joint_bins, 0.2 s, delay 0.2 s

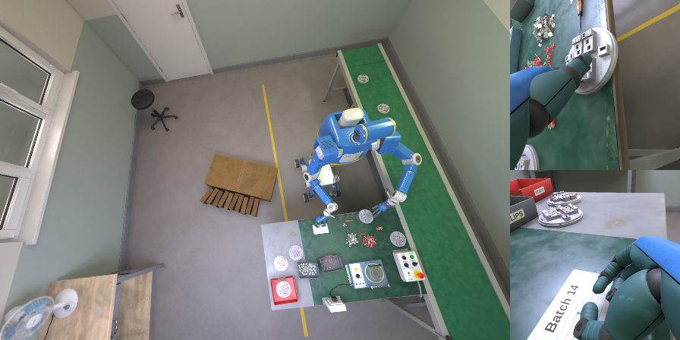R joints 11 13 -15 94 -36 -79 129, 611 -300 17, 71 -3 -71, -5 -100 0, 6, tips 18 32 106, 18 62 107, 6 44 74. L joints 29 58 -40 105 59 -60 -20, 542 238 45, 8 27 -96, -53 83 18, 28, tips 55 -104 74, 27 -141 100, 4 -153 102. Torso joints 602. Base. Camera 555 -713 1709, -32 -4 -95, 17 98 -9

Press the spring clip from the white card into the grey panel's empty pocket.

131 127 128 121 127 132 130 15 128 128 128 128 128 128 128 128 128 127 126 127 124 128 130 126 76 128 128 128 128 128 128 128 128 128 128 128 128 128
